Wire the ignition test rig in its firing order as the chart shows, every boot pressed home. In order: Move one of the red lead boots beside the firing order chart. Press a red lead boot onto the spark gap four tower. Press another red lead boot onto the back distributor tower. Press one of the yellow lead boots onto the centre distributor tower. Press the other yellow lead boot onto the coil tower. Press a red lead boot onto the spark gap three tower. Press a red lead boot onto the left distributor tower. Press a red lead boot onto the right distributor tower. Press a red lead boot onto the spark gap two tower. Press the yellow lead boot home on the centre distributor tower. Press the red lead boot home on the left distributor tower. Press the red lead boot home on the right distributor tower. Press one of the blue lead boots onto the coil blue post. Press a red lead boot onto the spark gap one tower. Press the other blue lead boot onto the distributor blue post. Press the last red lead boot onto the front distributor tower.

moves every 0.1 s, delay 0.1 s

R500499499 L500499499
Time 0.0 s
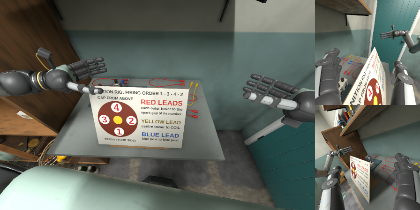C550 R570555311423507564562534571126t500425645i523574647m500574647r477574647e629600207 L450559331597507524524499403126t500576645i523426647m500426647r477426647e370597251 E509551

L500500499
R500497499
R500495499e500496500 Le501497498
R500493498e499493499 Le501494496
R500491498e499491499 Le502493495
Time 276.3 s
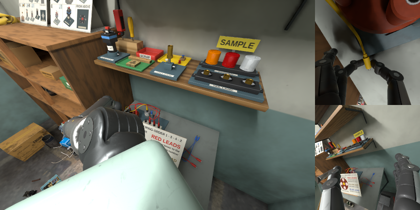C542 R606557224504507600594534494126t500425645i523574647m500574647r477574647e560602113 L423695406493598519553520418010t500515644i523422645m500487645r477423645e415600322 E561543

L500504499
Lm500515494
hold
hold
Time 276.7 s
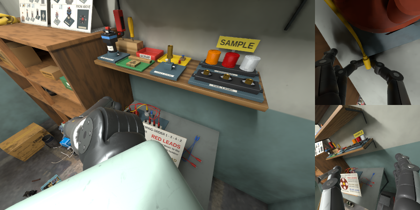C542 R606557224504507600594534494126t500425645i523574647m500574647r477574647e560602114 L423695406493598519553520418010t500515644i523422645m500487645r477423645e415601322 E561543

hold
hold
hold
hold
L500503500t500491496m500514495
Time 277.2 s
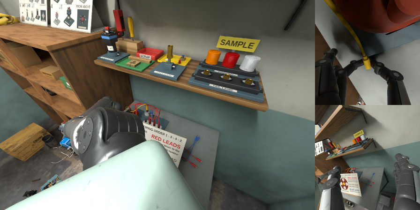C542 R606557224504507600594534494126t500425645i523574647m500574647r477574647e560602114 L423695406493598520553520418010t500515644i523422645m500487645r477423645e415601322 E561543

L500504500500499500500t500492497m500512496
L501503499500493500500t500493497m500510496
L501502499500487500500t500495498m500509497
L501502500500484500500
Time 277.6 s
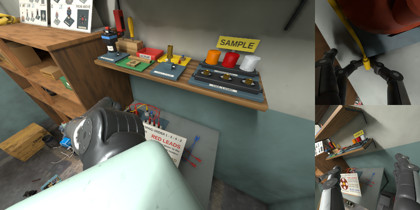C542 R606557224504507600594534494126t500425645i523574647m500574647r477574647e560602114 L424696406491598519561520423009t500513643i523422645m500487645r477423645e416602323 E561543

L500502501500483500500t500496499
L500501501500483500500t500497499m500509497
L500501501500485500500
L500502500500491500500
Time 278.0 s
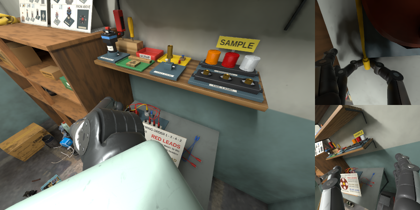C542 R606557224504507600594534494126t500425645i523574647m500574647r477574647e560602114 L424696406488598516577520439008t500513643i523422645m500487646r477423645e419605323 E561543

hold
L499501500t500497500m500507498
Lt500498500m500504499
Lm500502499
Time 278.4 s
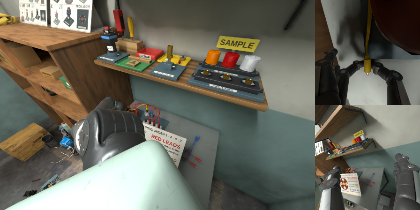C542 R606557224504507600594534494126t500425645i523574647m500574647r477574647e560602114 L424697406487598516579520442000t500510642i523422645m500494644r477423645e420606323 E561543

L499499500t500499500m500501500
Lt500501500m500499500
L500498499t500503500i500495498m500496500r500495498
L501497499t500507501i500490495m500492501r500490495
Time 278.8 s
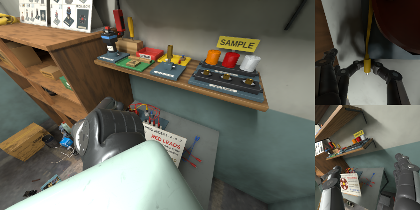C542 R606557224504507600594534494126t500425645i523574647m500574647r477574647e560602113 L424696406487598516579520442000t500511642i523421645m500493644r477422645e420605323 E561543

L501498499i500489494m500492501r500489494
Lt500505501i500490494r500490494
Lt500504502i500489492m500495502r500488492
Li500490493r500490493
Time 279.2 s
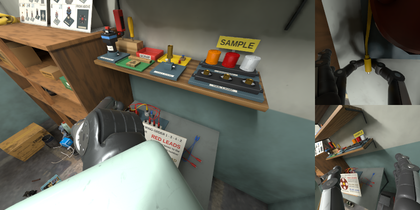C542 R606557224504507600594534494126t500425645i523574647m500574647r477574647e560602113 L424696406487598516579520442013t500516643i523409638m500485645r477409638e420605323 E561543

Lt500503502
Lt500504501
Lt500504501r500498499
hold
L500500499t500505502m500499500
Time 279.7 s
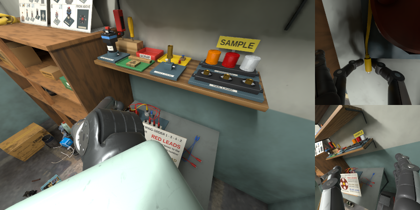C542 R606557224504507600594534494126t500425645i523574647m500574647r477574647e560602113 L424696406487598516579520442016t500517644i523402633m500483646r477401632e420605323 E561543

L502497499500498500500
L503495500500496500500t500505502r500500499
L503494501500495500500r500499499
L503494500500496500500t500500499i500498498m500499500r500497497
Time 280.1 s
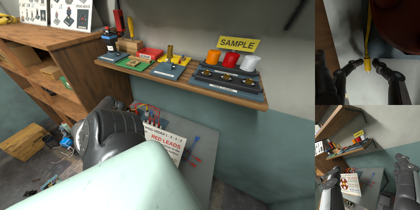C542 R606557224504507600594534494126t500425645i523574647m500574647r477574647e560602113 L425695406487598515581520445021t500521645i523402633m500483646r477402633e420606324 E561543

L502496499500497500500t500499499i500497497
Li500496497m500499500r500496497
Lr500494494
Lr500496496
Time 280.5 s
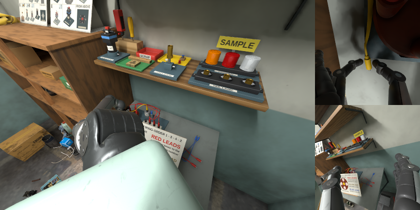C542 R606557224504507600594534494126t500425645i523574647m500574647r477574647e560602113 L425694406486598515583520448021t500521645i523398630m500482646r477401633e421606324 E561543

Lr500497497
hold
hold
hold
hold
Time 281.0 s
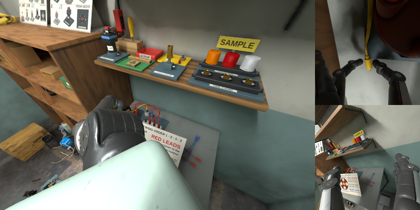C542 R606557224504507600594534494126t500425645i523574647m500574647r477574647e560602113 L425694406486598515583519448021t500521645i523397629m500482646r477397629e421606324 E561543

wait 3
L499500500t500499500m500501500
Lt500496500m500504500
hold
Lt500496500m500504500
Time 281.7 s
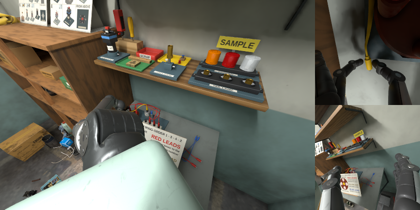C542 R606557224504507600594534494126t500425645i523574647m500574647r477574647e560602113 L425694406486598515583519448017t500518645i523397629m500484646r477397629e421606324 E561543

L499500499t500496500m500505500
Lt500496500
Lt500499500m500501500
Lt500490496i500502501m500516493r500503503
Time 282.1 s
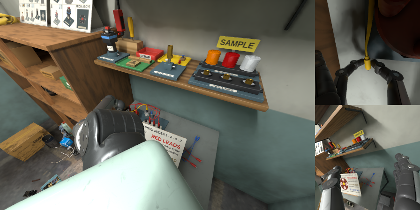C542 R606557224504507600594534494126t500425645i523574647m500574647r477574647e560602113 L425694406486598515583519448012t500516645i523397629m500486647r477397629e421606324 E561543

Lt500480490i500504504m500531482r500506505
Lt500473485i500506505m500539473
Li500506505m500538474r500506505
Lt500474486i500506505r500506505
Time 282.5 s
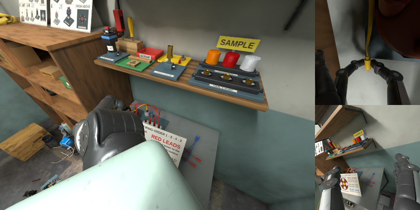C542 R606557224504507600594534494126t500425645i523574647m500574647r477574647e560602113 L425694406486598514583519448008t500514644i523403634m500488645r477403634e421606324 E561543

Li500506505m500538475r500507505
Li500507505r500507505
Lr500507504
Lr500507504
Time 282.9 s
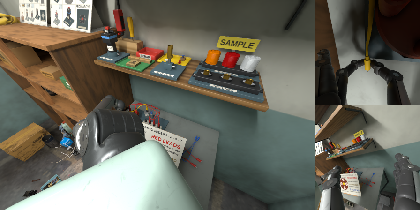C542 R606557224504507600594534494126t500425645i523574647m500574647r477574647e560602113 L425694406486598514583519448008t500514644i523410639m500488645r477411639e421606324 E561543

Li500503502r500506504
L500497499i500503502r500506503
L499495498
L499489496501500500500
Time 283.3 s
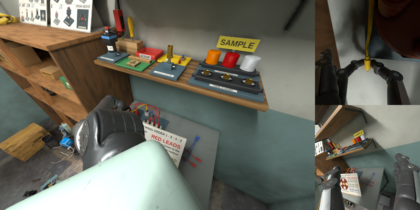C542 R606557224504507600594534494126t500425645i523574647m500574647r477574647e560602113 L425693406486598515583520448008t500514644i523413641m500488645r477418644e420606324 E561543

L499482494503501498500r500503501
L500474493507501495500e483497475
L500467490513502492500
L502463489517502489500
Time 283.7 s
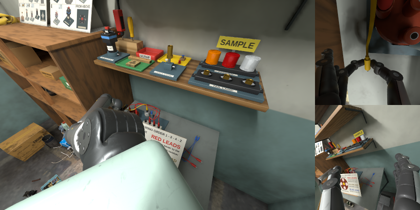C542 R606557224504507600594534494126t500425645i523574647m500574647r477574647e560602113 L425683403493596525583520448008t500514644i523414642m500488645r477421644e414606312 E561543

L503461489520503487500
L505463491523503486500
L507468494524503485500
L509474499524503485500
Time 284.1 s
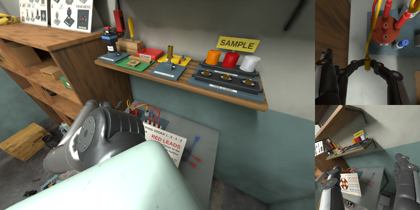C542 R606557224504507600594534494126t500425645i523574647m500574647r477574647e560602114 L428667400513583554585519451008t500514644i523414642m500488645r477421644e412611287 E561543

L511480502524503485500
L512485504525503485500
L513487505525503485500
L514491507524503486500
